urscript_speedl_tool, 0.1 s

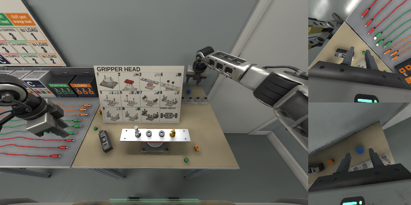R 245 408 534, 7 95 30, 97 0 -23, 55. L -350 371 183, 0 100 1, -54 0 84, 34. Base. Head 0 49. Camera 1360, 0 75 66, 100 0 0

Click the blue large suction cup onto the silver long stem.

speedl(in_tool([-0.031, 0.001, 0.107, 0.00, 0.04, -0.06]), a=5) # right
rq_move(128) # right
speedl(in_tool([0.000, 0.000, 0.000, 0.00, 0.00, 0.00]), a=5) # left
rq_move(176) # left
set_base([0.000, 0.000, 0.00])
set_head([0.00, 0.00])
